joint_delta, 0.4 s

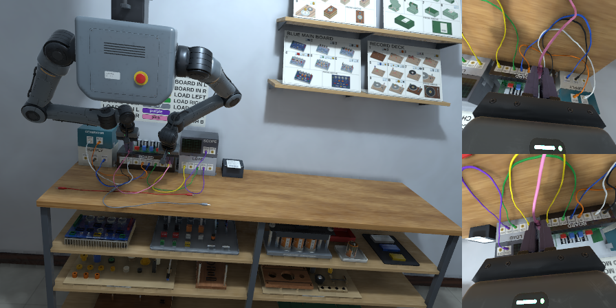R joints 64 31 -130 126 -38 -86 162, 291 -146 950, 62 -2 -78, 3 100 0, 10. L joints 27 34 -91 127 24 -93 66, 291 50 995, 42 -1 -91, 2 100 0, 10. Torso joints 605. Base. Camera -1292 -248 1549, 94 -12 -32, -8 -99 11

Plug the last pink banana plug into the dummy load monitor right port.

R499499502499500501499490 L499501502500500500498490 B497384501
